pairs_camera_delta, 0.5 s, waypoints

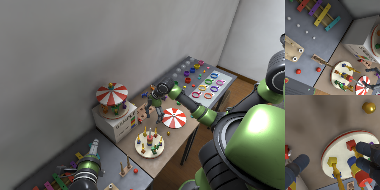R 65 137 1064, -3 93 37, 70 29 -65, 62, tips 0 -40 145, 12 39 147, -12 39 146. L -175 236 614, -20 20 96, 16 -96 24, 126, tips 0 75 145, 12 -74 147, -12 -74 147. Base. Camera 934, 0 -72 -70

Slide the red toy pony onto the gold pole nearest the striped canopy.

R: position x=-85 y=-15 z=+51 rotation rx=-2.3 ry=-6.3 rz=+4.8 grip=+1 thumb thumb_x=+0 thumb_y=+0 thumb_z=+0 index index_x=+0 index_y=+1 index_z=+0 middle middle_x=+0 middle_y=+1 middle_z=+0 | L: position x=+0 y=+0 z=+0 | base forward=+0 left=+0 turn_left=+0.0
